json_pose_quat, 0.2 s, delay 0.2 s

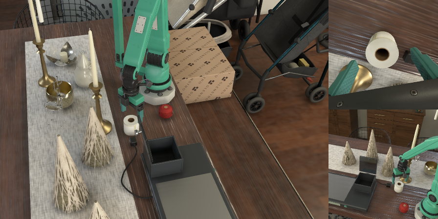R 275 38 96, 0 0 -100, 25 97 0, 93. Camera 1337 771 1264, -66 -36 -66, -50 87 3
{"arm": {"position": [0.275, 0.038, 0.096], "rotation": [0.000, 0.126, 0.992, 0.000], "gripper": 0.093}}

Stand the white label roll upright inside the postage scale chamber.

{"arm": {"position": [0.276, 0.037, 0.080], "rotation": [0.000, 0.125, 0.992, 0.000]}}
